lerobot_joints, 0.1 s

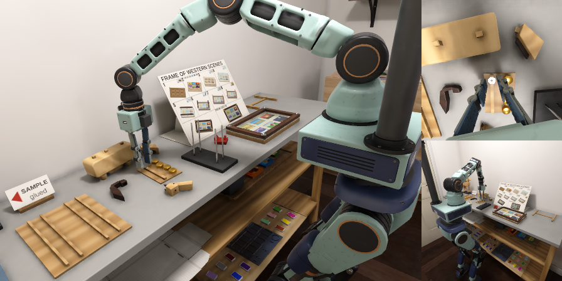R joints -15 62 23 68 -25 55 30, 582 292 40, 0 0 -100, 21 -98 0, 28. Torso joints 383. Base. Camera -167 747 477, 63 -66 -41, -74 -66 -6
{"j1.pos": -15.1, "j2.pos": 62.2, "j3.pos": 23.3, "j4.pos": 68.3, "j5.pos": -25.2, "j6.pos": 54.5, "j7.pos": 29.6, "grip.pos": 21, "t1.pos": 383.0, "forward.pos": 0.0, "left.pos": 0.0, "turn_left.pos": 0.0}

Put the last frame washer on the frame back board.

{"j1.pos": -15.2, "j2.pos": 62.8, "j3.pos": 23.1, "j4.pos": 68.3, "j5.pos": -25.3, "j6.pos": 53.8, "j7.pos": 29.7, "grip.pos": 21, "t1.pos": 383.0, "forward.pos": 0.0, "left.pos": 0.1, "turn_left.pos": 0.0}
